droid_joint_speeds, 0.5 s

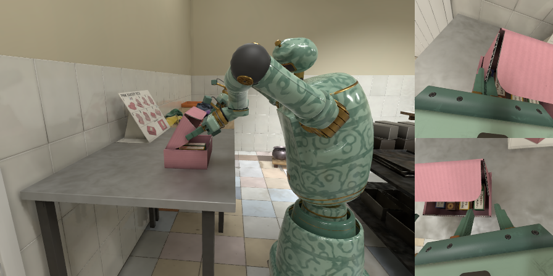R joints 143 35 -101 131 -127 90 58, 509 -88 966, 59 11 -80, 23 -97 3, 47. L joints 144 32 -122 136 -164 94 89, 569 138 926, 85 4 -53, 6 -100 2, 2. Torso joints 147. Base. Camera 406 957 1131, 11 -96 -25, -99 -12 0

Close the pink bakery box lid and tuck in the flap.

[0.02, -0.17, 0.18, -0.77, 0.99, 0.08, -1.91, 0.58, 0.00, 0.00, 0.00, 0.00, 0.00, 0.00, 0.00, 1.00, 0.000, 0.000, 0.000, 0.000]
